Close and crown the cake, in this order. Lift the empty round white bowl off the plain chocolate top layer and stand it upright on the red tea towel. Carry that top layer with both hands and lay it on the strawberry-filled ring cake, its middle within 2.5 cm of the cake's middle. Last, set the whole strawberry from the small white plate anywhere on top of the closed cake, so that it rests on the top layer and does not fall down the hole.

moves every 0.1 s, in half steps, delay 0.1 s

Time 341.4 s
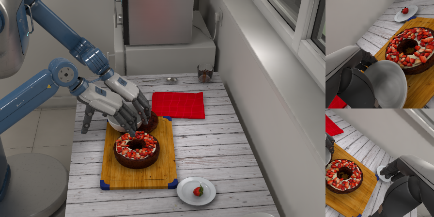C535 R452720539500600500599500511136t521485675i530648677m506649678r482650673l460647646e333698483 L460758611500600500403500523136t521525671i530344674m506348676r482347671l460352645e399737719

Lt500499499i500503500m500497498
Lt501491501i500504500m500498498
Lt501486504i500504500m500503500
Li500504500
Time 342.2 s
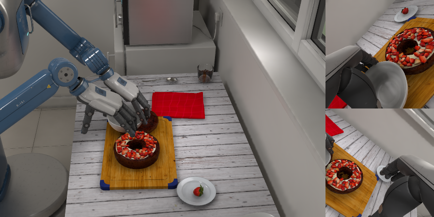C535 R452720539500600500599500511136t521485675i530648677m506649678r482650673l460647646e333698483 L460758611500600500403500523136t522520670i530345674m506348675r482350673l461358649e399737719

R503500505499500496500t500503501i500497501m500497500r500497500l500498501 L499484502
R513508514501500490500t500506501i500493501m500493500r500493500l500495503 L501456502
R524518525502500484500t500509501i500490501m500490500r500490500l500493504 L513438514
R533528532502502478500t500510500i500491500m500489500r500490500l500494503 L534438534
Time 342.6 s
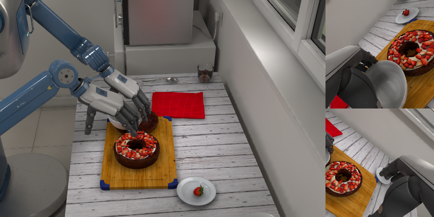C535 R454721541504600501599496511132t521489676i530642678m506644678r482644673l460644648e333700484 L460753611500600500403500523136t522520671i530345673m506348675r482350673l462358649e400736719

R539534539501502473500t500510500i500491500m500490500r500490500l501493503 L558458553e527470530
R542536546501502471500t500510500i500491500m500490500r500490500l500494503 L574480565e522474543
R541534550501502471500t500511500i500490500m500490500r500490500l500494502 L579496571e514480547
R537534555501502471500t500511500i500490500m500489500r500489500l500494502 L580500573t498496501i500507503m500503501e510482546
